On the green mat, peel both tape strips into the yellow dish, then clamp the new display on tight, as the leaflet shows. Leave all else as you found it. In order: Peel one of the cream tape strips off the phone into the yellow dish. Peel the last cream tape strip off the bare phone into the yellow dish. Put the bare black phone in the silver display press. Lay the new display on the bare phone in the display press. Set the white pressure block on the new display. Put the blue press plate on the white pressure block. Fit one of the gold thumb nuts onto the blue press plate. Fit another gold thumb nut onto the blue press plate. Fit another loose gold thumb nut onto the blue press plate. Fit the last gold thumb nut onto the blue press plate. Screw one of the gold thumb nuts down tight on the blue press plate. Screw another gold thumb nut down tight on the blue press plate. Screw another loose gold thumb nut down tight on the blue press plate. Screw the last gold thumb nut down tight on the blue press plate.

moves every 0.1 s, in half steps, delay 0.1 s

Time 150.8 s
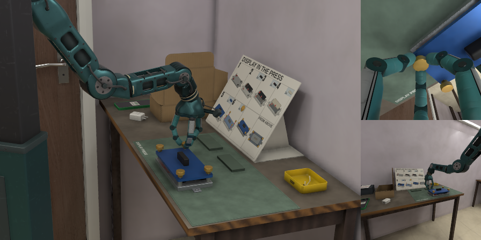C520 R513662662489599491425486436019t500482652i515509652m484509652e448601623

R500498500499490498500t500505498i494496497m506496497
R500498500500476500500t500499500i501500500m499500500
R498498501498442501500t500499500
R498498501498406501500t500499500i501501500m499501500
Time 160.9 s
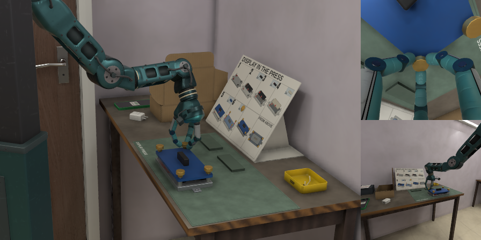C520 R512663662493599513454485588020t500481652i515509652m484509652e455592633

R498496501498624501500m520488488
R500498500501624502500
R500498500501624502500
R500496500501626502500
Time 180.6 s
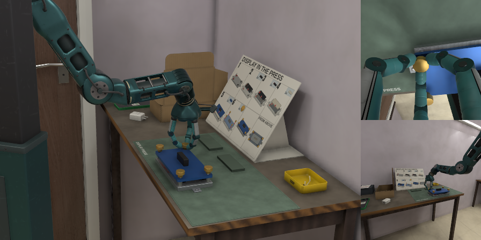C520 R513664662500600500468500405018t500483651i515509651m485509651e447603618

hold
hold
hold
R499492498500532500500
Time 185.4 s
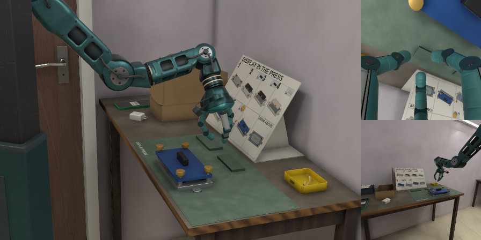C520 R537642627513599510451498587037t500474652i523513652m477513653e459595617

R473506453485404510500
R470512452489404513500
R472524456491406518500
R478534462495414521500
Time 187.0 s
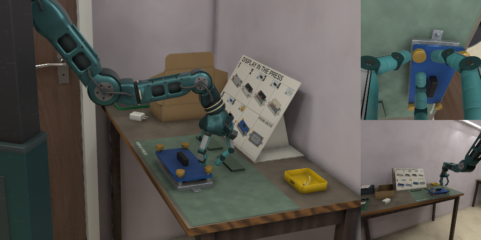C520 R529658614485599501401485506037t500474652i523513652m477513653e455600607

R500524500
R498514501
hold
R500500500
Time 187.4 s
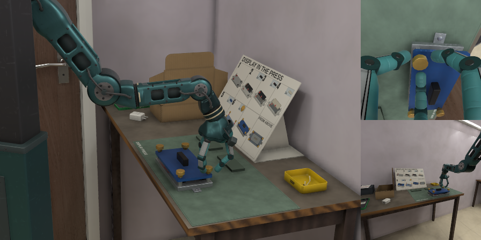C520 R529661614486599501401486506037t500474652i523513652m477513653e455600607

hold
Rt500502500i498499500m503498500
R500500500500510500500t500507500i493496500m507496500
R502502499500526500500t500511500i490494500m511494500
R500504500500564500500t500511500i490494500
R499502498500602500500t500502499i495497498m506497497
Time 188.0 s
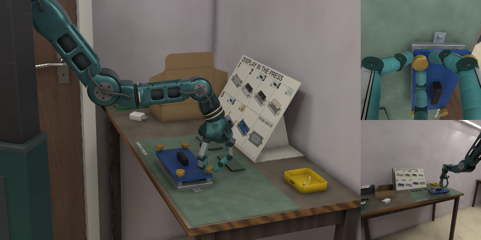C520 R529662614486599503403486519022t500481653i517510653m483510654e455599608

R496502497500622500500t500507496i489494493m513493492
R497502499498626501500t500513492i482490488m520489487
R499500498498624501500t500514492m520488487
R499500498500624500500
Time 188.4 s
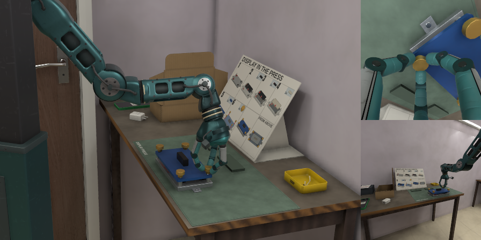C520 R529662614493599513452486586020t500482652i515509652m484509652e461595611

R498500501500624500500m519489488
R500498500500624500500t500513494
R500498500501624502500
R500498500501624502500
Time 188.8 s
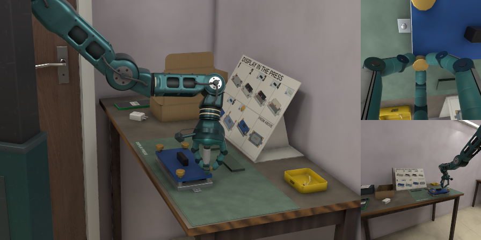C520 R529662615506599513537485592019t500482651i515509652m484509652e470586612

R500498500501626502500
R500498500500626500500
R500498500500624500500
R500498500502624499500
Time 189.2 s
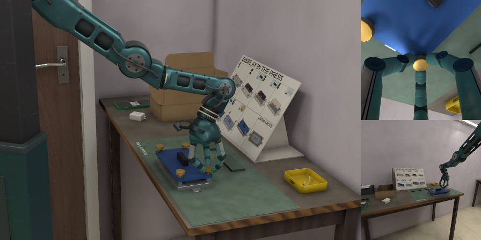C520 R529662615514599503595486528019t500482651i515509652m484509652e476579609

R502498499502626499500
R502498499502626499500
R502498499502626499500
R502498499504626498500
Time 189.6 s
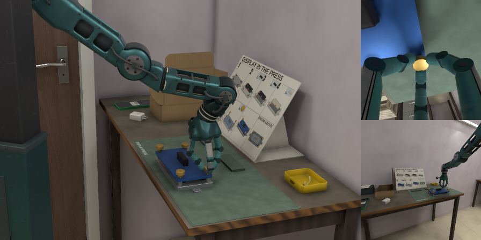C520 R529662615511599491581485444019t500482651i515509652m484509652e473584605

R502498499503626496500
R502498499501626497500
R502500499501626497500
R501500497501626497500
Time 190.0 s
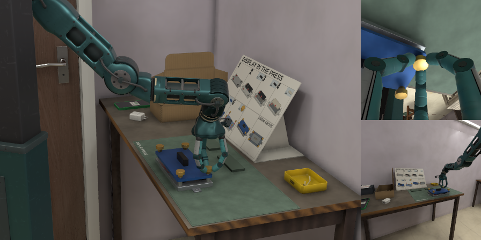C520 R529662615500599485507485401019t500482651i515509652m484509652e464593603

R501498497501626497500
R501498497501626497500
R501498497498622496500m518489489
R501498497498614496500
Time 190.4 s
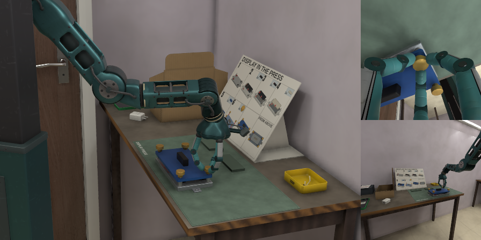C520 R529662615488599491427485434019t500481651i515509652m484509652e457599604

R501498497500576496500
R502498499500532496500
Rm518488489
Rt500509496i489493494m513491493
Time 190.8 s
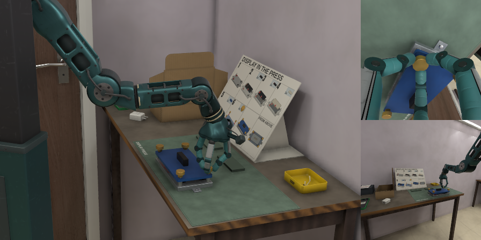C520 R529662615486599496405486472019t500482651i515509652m484509652e455600605

Rt500508496i490493494m512491493
Rm512491493
Ri489493494m512491493
R502500499i489493494m512491493
Rm512491493
Ri489493494m512491493
Rt500510495i487492492m514490491
Rt500512495i485491491m516488490
R500500500500496500500t500506497i492495495m509493495
R501500502500486500500t500501500i499500500m501499500
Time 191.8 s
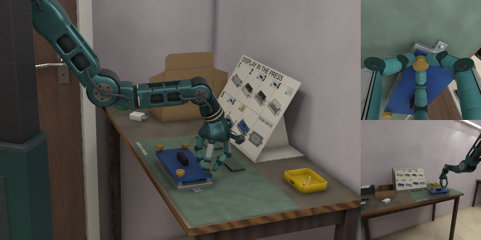C520 R529662615487599496405486472020t500482651i515509651m484509652e455600606

R500500500501460502500t500499500i501500500m499500500
R498500501499420503500t500498500i501501500m499501500
R498502501500392500500t500498500i502501500m498501500
R498500501500382500500t500498500i502501500m498501500
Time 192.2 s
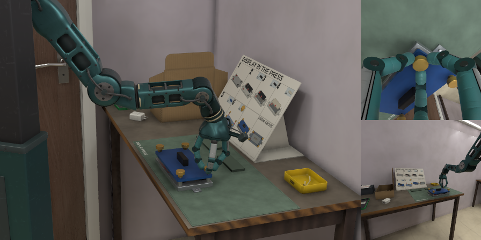C520 R529662615489599490424485437024t500479652i517510652m482510652e457598604

R498500501500380500500t500498500i502501500m498501500
R500498500502380499500
R500500500503378501500i502501500m498501500
R500500500501380502500t500499500i502501500m498501500
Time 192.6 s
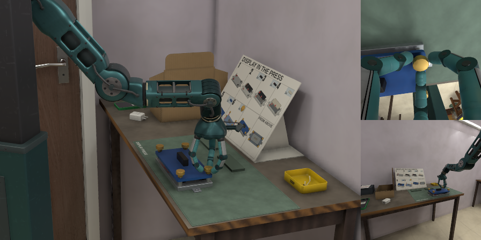C520 R529662615500599486499486401029t500477652i519511652m480512652e465592603

R500498500500380500500t500498501
R497498499500380500500i502501501
R497498499500380500500
R499498498498380501500
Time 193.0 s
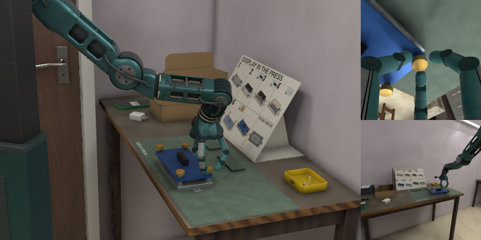C520 R529662614510599490568485428032t500475652i521512652m478512652e471586604

R500498500498380501500
R500500500501380502500
R500500500501382502500
R500498500500380500500
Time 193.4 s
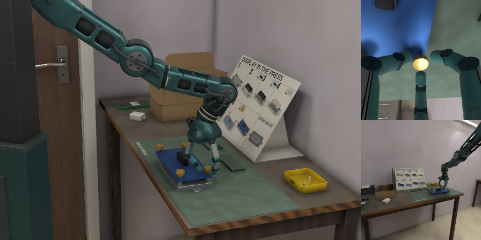C520 R529662614514599503598486516033t500475653i522513653m478513652e478578609

R500500500497380499500
R500500500497380499500
R500500500499402498500
R499500498500446500500
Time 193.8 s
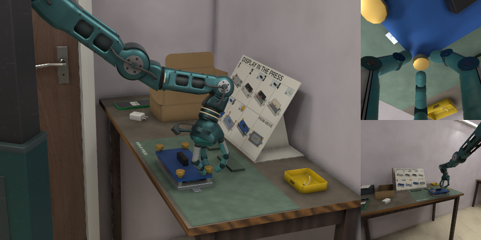C520 R529662614507599512552486584033t500475653i522513653m478513652e471585612

R500500500
hold
hold
hold
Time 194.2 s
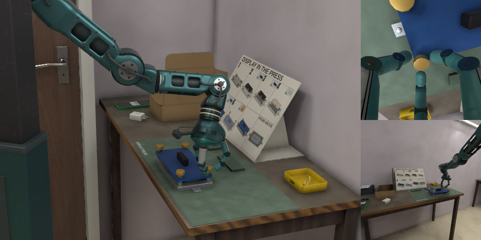C520 R529662614505599513540486591033t500475653i522513653m478513652e470586612

hold
R498502501
hold
hold
hold
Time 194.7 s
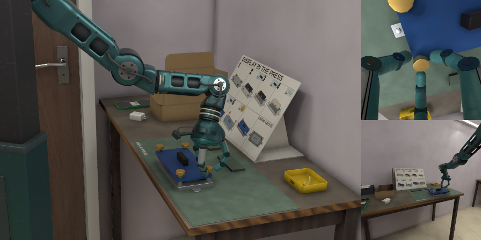C520 R529662614506599513540486590033t500475653i522513653m478513652e470586612

R500500500500510500500t500505500i495497500m504497500
R498500501500528500500t500511500i490494500m509495500
R498500501500564500500t500503499i496498498m504498499
R498500501500598500500t500507497i490494495m509495496
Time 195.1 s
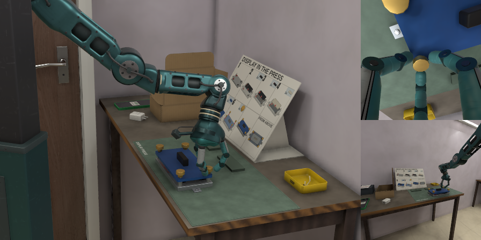C520 R529663615507599512553486584022t500481653i517510653m483510653e472584612

R499500503500616500500t500512493i485491490m516491490
R499498503500620500500t500516492i481489489m519489489
R501496502500620500500t500515493i483490490
R501496502501620502500t500514493
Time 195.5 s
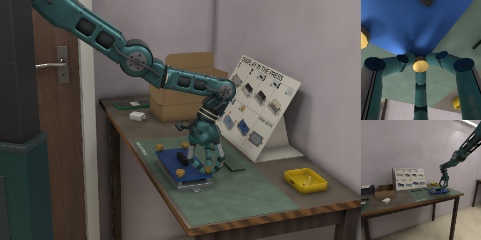C520 R529663615514599504595485529020t500481651i515509651m484509651e476579610

R501496502503620501500
R501498502502620499500
R500496500501620497500
R500496500500620500500
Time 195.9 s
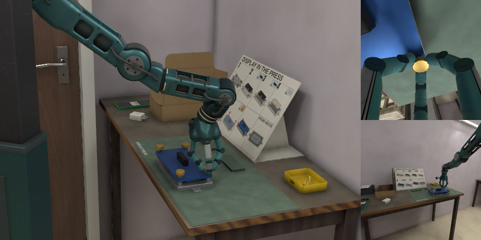C520 R529663615512599492583486446020t500481651i515509651m484509652e474582606

R503498501500620500500
R502498499502620499500
R502496499501620497500
R502498499499620498500
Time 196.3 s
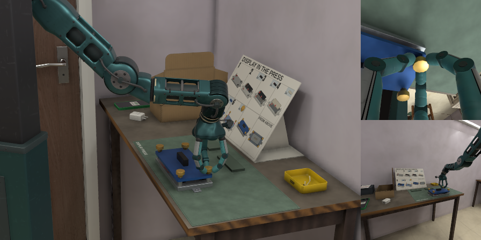C520 R529663615500599486502486401020t500481651i515509651m484509652e463594603

R502498499500620500500
R500496500499620498500
R499498498499620498500
R500498500499612498500
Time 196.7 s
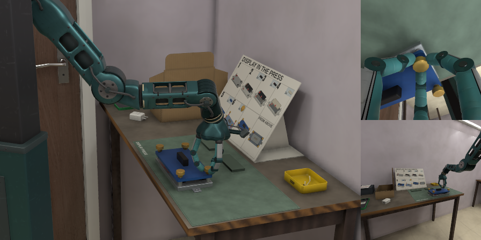C520 R529663615490599489433485427020t500481651i515509651m484509652e458598604

R500496500499572498500
hold
R501498502500504500500i484490490m517489489
Ri484490490m517489489
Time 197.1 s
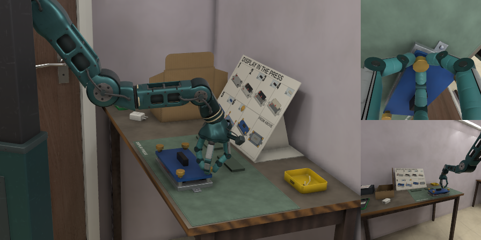C520 R529663615487599496405486472020t500482651i515509651m484509652e455600606

Ri484489490m517488489
R500496500500498500500t500511495i488492493m513491492
R500496500500490500500t500504499i496497498m505497498
R500496500500474500500t500499500i501500500m499500500
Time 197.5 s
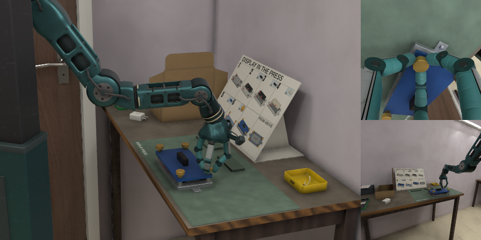C520 R529663615487599495406486469020t500481652i516509651m484509652e455600605

R498498501500438500500t500499500
R496498502501404502500t500498500i501501500m499501500
R496500502501384502500t500498499i501501499m498501499
R498500501500376500500t500498499i502501499
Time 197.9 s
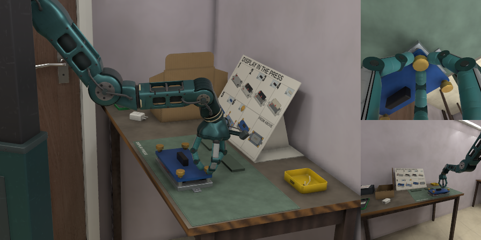C520 R529662615491599488440485421025t500478652i518510652m482510652e458598604

R498502501500376500500m498501500
R500500500500376500500
R499500498501376502500t500499501i502501501m498501501
R499500498501374502500t500499501
